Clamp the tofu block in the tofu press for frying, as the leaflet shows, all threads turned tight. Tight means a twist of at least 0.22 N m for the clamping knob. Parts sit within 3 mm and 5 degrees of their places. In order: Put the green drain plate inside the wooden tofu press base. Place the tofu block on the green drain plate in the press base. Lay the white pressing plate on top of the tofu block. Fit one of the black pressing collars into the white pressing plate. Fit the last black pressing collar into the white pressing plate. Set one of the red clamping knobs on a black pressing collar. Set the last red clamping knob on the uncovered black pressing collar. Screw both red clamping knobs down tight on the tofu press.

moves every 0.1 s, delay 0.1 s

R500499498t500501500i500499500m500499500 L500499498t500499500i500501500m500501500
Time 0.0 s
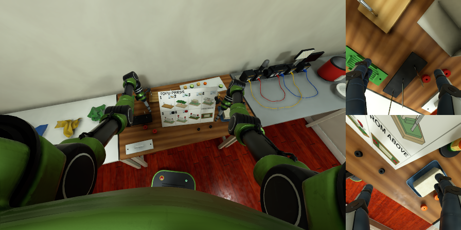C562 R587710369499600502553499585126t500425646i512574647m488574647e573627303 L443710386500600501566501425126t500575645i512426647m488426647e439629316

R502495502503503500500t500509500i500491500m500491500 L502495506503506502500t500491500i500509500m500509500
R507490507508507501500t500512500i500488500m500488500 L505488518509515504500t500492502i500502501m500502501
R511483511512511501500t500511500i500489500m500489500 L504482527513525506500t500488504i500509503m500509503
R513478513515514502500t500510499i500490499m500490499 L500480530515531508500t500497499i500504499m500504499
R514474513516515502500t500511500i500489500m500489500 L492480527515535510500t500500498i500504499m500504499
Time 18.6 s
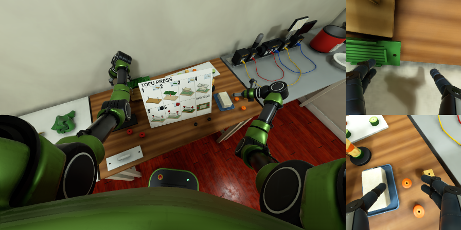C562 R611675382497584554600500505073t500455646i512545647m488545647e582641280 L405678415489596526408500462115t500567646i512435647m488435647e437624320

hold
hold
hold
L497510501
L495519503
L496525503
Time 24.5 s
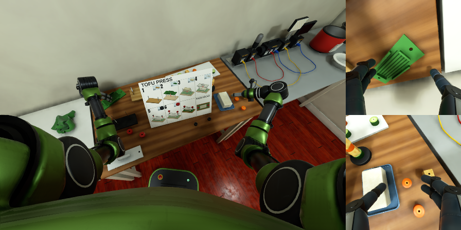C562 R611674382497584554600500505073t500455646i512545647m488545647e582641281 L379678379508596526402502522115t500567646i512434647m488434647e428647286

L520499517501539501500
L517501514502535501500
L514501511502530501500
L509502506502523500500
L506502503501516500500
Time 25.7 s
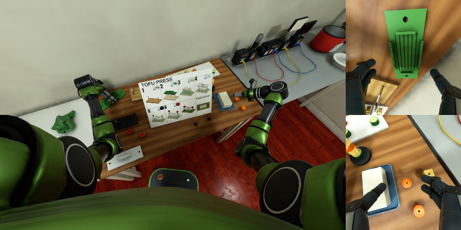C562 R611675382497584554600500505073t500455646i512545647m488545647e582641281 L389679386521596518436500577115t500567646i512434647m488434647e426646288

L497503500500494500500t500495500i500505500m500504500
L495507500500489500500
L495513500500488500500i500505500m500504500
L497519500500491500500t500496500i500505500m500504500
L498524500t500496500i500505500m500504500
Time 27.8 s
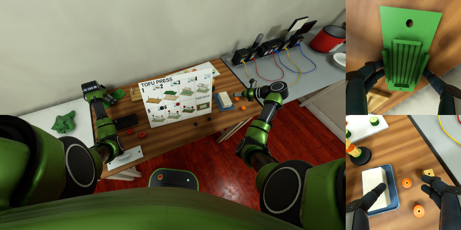C562 R611675382497584554600500505073t500455646i512545647m488545647e582641281 L387690387519596520426500567076t500547646i512454646m488454647e427647286

Lt500476496i500519499m500517499
Lt500476496i500521498m500519498
R498499499 L500498500
R486496499500497500500 L500487500
R472493499500494500500 L502474501
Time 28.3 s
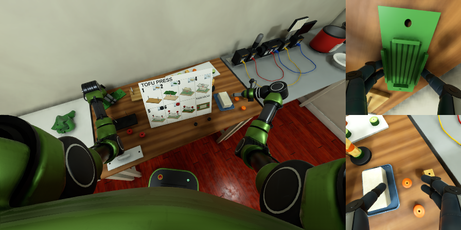C562 R609674382497584554600500505073t500455646i512545647m488545647e582641281 L387689387519596520426501567072t500543645i512454646m488454647e427647286

R461494499501491500500 L508463507500503500500
R457497498501490500500 L516459514500506500500
R462502498500491500500 L524457521500509500500
R470504498500493500500 L531457524500510500500
R482504498500495500500 L537459525500511500500
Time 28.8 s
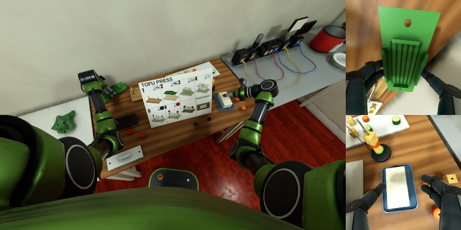C562 R593674382490584554598499518073t500455646i512545647m488545647e576644279 L395672394520596518433500574072t500543645i512454646m488454647e427643294

R492502498 L543463524500512500500
L548469523500514500500
L553476521500514500500
L555484520500515499500
L555491519500515499500
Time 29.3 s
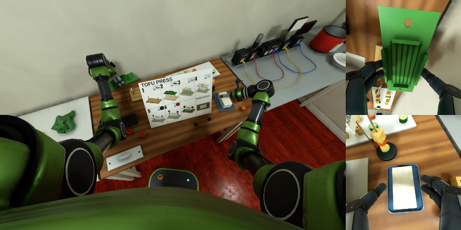C562 R590674381489584554598500521073t500455646i512545647m488545647e575644279 L416659404523596513449500586072t500543645i512454646m488454647e431638303

L549499518500514499500
L542504516500512500500
L532507512501510500500
L522507509501507500500
L512505504
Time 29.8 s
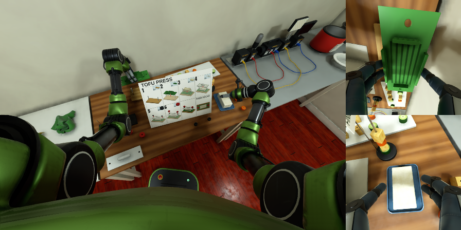C562 R590674381489584554598500521073t500455646i512545647m488545647e575644279 L434661411526596509466501594072t500543645i512454646m488454647e437635308

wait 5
L500499499
hold
hold
L512501489
L523502479499501500500
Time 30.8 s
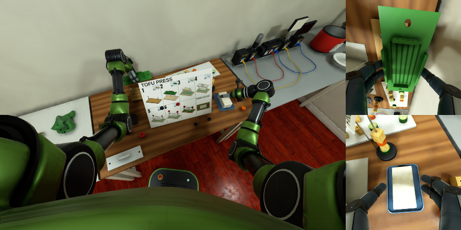C562 R590674381489584554598500521073t500455646i512545647m488545647e575644279 L436662411526596509466500594072t500543645i512454646m488454647e438636308

L530503474
L527502476
L518504484
L508506492
L502506498
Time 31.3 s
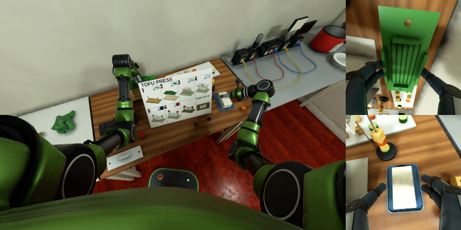C562 R590674381489584554598500521073t500455646i512545647m488545647e575644279 L446664403526596508467501594072t500543645i512454646m488454647e442641301

L499506499
L499504499
L499504499
L500504499
L500504499
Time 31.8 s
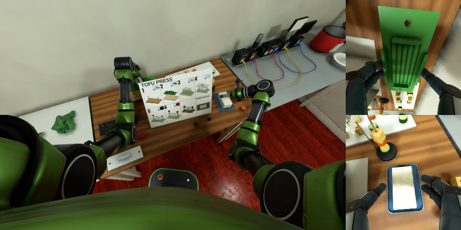C562 R590674381489584554598500521073t500455646i512545647m488545647e575644279 L446667403526596508467501594072t500543645i512454646m488454647e442641300

hold
hold
hold
L500509499
L500518499
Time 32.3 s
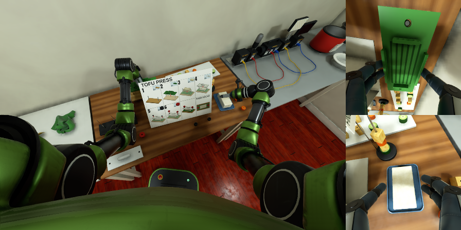C562 R590674381489584554598500521073t500455646i512545647m488545647e575644279 L446668403526596508467501594072t500543645i512454646m488454647e442642299

L500525498
L499526499
L499526499
L499525499
L500522498
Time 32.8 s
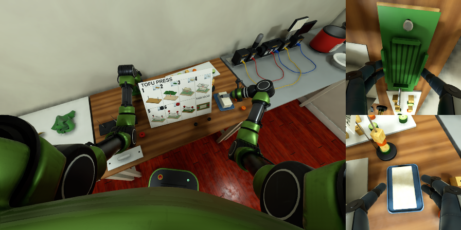C562 R590674381489584554598500521073t500455646i512545647m488545647e575644279 L446680403526596508467501594072t500543645i512454646m488454647e442643297

L500518498
L500511499
hold
hold
hold
R498511499t500504500i500495500m500495500 Lt500488499i500511500m500510500
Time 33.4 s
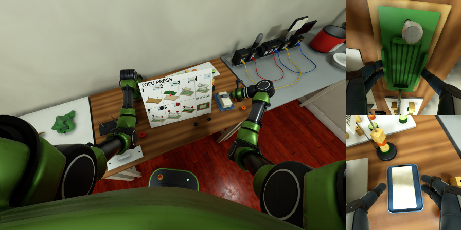C562 R590674381489584554598500521073t500455646i512545647m488545647e575644279 L446686403526596508467501594072t500543645i512454646m488454647e442644296

R497522499 Lt500499500i500500501m500500501
R498529498t500504500i500495500m500495500 Lt500502500i500498500m500498500
R499526499t500504500i500495500m500495500 L500497499t500503500i500497500m500497500
R500517498t500505500i500495500m500495500 L500485499t500503500i500497500m500497500
Ri500495500m500495500 L500473499500499499500t500509500i500493500m500493500
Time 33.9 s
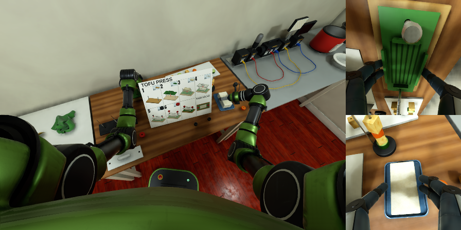C562 R590684381489584554598500521062t500459646i512539647m488539647e574645278 L446685403526596508467501594078t500546645i512452647m488452647e442644296

Rt500505500i500495500m500495500 L499472498498494496500t500509500i500495500
Rt500505500i500495500m500495500 L499480498496489492500t500507500m500496499
Rt500501500i500499500m500499500 L499487498494485488500
Rt500504499i500498499m500498499 L500488498494484487500
Rt500507498i500495499m500495499 L500488497494483486500
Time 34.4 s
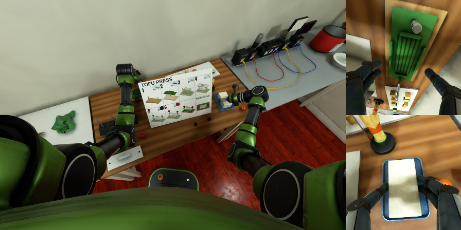C562 R590685381489584554598500521055t500463646i512535647m488535647e574645278 L447676402535593507455510589092t500555645i512447647m488446646e441642299

R499499499500500501500t500509498i500493499m500493499 L500487496494482487500
R500499499 L500487496493482487500
Rt500509499i500492499m500492499 L501486496493482487500
L501486497493482487500
Rt500509499 L500486497494482487500
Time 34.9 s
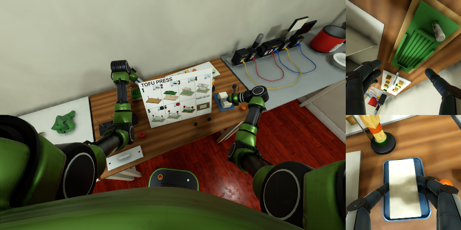C562 R590685381488584554598500521050t500466645i512533646m488533646e574645278 L447670401551585510437529572092t500555645i512447647m488446646e439641300

Ri500493499m500493499 L500487497494482487500
L500487496493482487500
L501487496493482487500
L501487496493482487500
Rt500509498i500492499m500492499 L500488496493482487500
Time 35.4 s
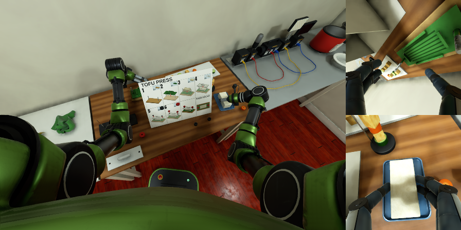C562 R590685381488584554598500521047t500468645i512532646m488532646e574645278 L448664400563575519427550548092t500555645i512447647m488446646e437641300

L500488496493482487500
L500489496493482487500
L500489496493482487500
L499490496492482487500
L498492495492483487500
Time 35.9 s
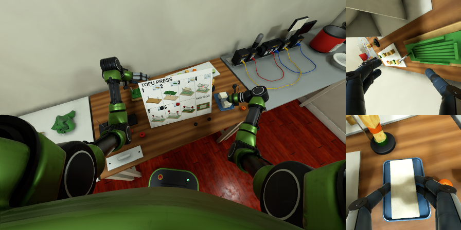C562 R590685381488584554598500521044t500469645i512530646m488530646e574645278 L448659399571564530430568520092t500555645i512447647m488446646e435642299

L498493495492483487500
L498494495493482487500
L497495495493482487500
L497497495492482487500
L496498495492483488500
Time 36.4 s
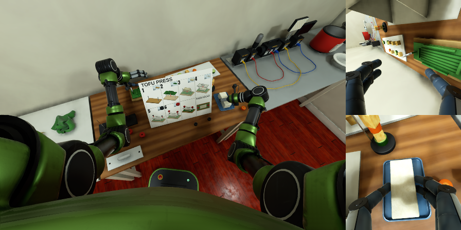C562 R590685381488584554598500521044t500469645i512530646m488530646e574645278 L447656398572554544443582493092t500555645i512447647m488446646e434643296

L496499495492483488500
L495499495492483487500
L494500495492482487500
L494500495492482487500
L495501495492483487500
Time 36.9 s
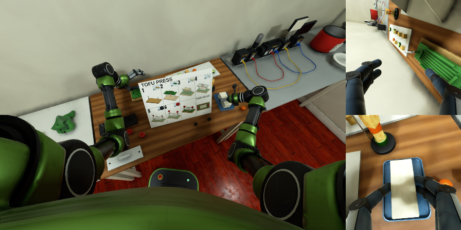C562 R590685381488584554598500521044t500469645i512530646m488530646e574645278 L445656397568546557465589469092t500555645i512447647m488446646e434645291

L495501495491483487500
L494502495491483487500
L493502494491483488500
L493502494491483488500
L493501494491483488500
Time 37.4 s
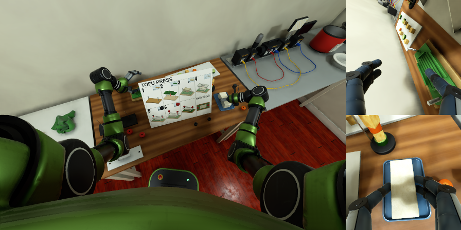C562 R590685381488584554598500521044t500469645i512530646m488530646e574645278 L442657395560542568494587451092t500555645i512447647m488446646e433647287

L493502494491483487500
L493502495491483487500
L493501495491483487500
L493501494490483487500
L492501494490483487500
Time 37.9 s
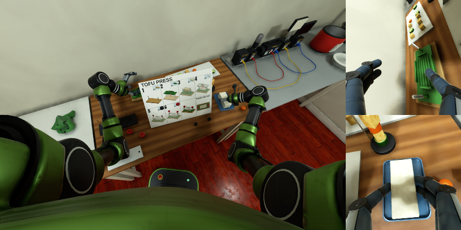C562 R590685381488584554598500521044t500469645i512530646m488530646e574645278 L439658393548542577525577442092t500555645i512447647m488446646e434649283

L492501494490484488500
L492501494490484488500
L492501493489484488500
L491501493489484487500
L491500493489484487500
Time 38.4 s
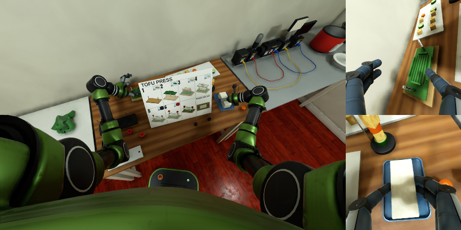C562 R590685381488584554598500521044t500469645i512530646m488530646e574645278 L435659391536547580554560440092t500555645i512447647m488446646e434650280

L491500493489484487500
L491500493489484487500
L491500493489484487500
L491500493489484488500
L491500493489485488500
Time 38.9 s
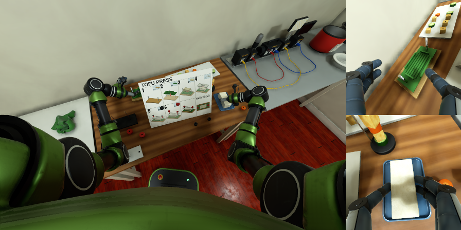C562 R590685381488584554598500521044t500469645i512530646m488530646e574645278 L431659388526555579578536449092t500555645i512447647m488446646e433651277

L491500493489485487500
L491499493489485487500
L491499493489485487500
L491499494490486488500
L492499494491488490500
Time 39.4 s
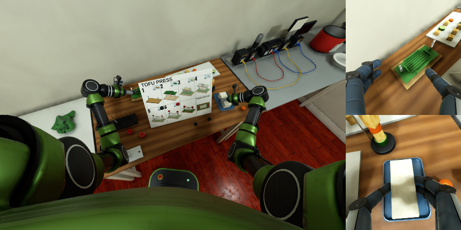C562 R590685381488584554598500521044t500469645i512530646m488530646e574645278 L427660385520564574593511465092t500555645i512447647m488446646e433651276

L494499495493490492500
L497499497495494495500
hold
hold
hold
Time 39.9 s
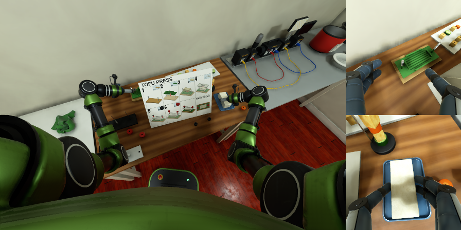C562 R590685381488584554598500521044t500469645i512530646m488530646e574645278 L425660384518569570597500475092t500555645i512447647m488446646e432651276

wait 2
R500493499
R500487499
R500481499
R500479499500501500500
R501475496500505500500
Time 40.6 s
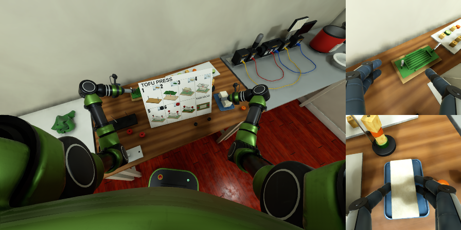C562 R590681381488584554598500521044t500469645i512530646m488530646e575645278 L425660384518569570597500475092t500555645i512447647m488446646e432651276

R504472492500510500500
R508469486500515500500
R511467482500519500500
R513464480500521500500
R514464478500521500500
